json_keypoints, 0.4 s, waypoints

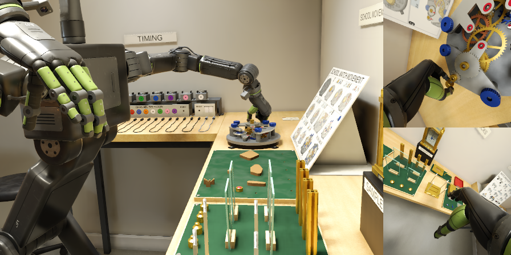R 350 -457 255, 0 0 -100, 100 0 0, 96, tips 15 -12 123, 21 106 124, 4 106 125, -13 107 122, -28 104 102. L 398 588 31, -46 36 -82, -89 -17 42, 9, tips 15 -30 124, 15 -62 126, 7 -45 62, -10 -43 56, -22 -42 51. Base. Camera 683 -835 344, -36 91 -21, 93 35 -5
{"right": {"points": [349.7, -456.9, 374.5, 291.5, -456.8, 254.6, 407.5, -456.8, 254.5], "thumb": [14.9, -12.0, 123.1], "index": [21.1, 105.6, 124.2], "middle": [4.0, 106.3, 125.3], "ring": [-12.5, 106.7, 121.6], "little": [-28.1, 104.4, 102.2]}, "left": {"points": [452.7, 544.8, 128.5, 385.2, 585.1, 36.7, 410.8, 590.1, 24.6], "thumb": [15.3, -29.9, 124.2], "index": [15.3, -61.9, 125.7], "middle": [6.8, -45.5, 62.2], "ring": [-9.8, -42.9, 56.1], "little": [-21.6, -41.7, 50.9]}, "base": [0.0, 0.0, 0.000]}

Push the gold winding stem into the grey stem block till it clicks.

{"right": {"points": [349.8, -456.7, 374.6, 291.7, -456.6, 254.6, 407.7, -456.6, 254.5]}, "left": {"points": [454.8, 539.5, 130.4, 391.0, 579.9, 36.7, 408.8, 583.5, 28.2], "thumb": [16.1, -47.5, 119.1], "index": [18.3, -43.5, 119.4], "middle": [6.7, -45.8, 61.9], "ring": [-10.2, -43.5, 55.6], "little": [-21.2, -41.7, 51.0]}, "base": [0.1, -0.1, -0.001]}
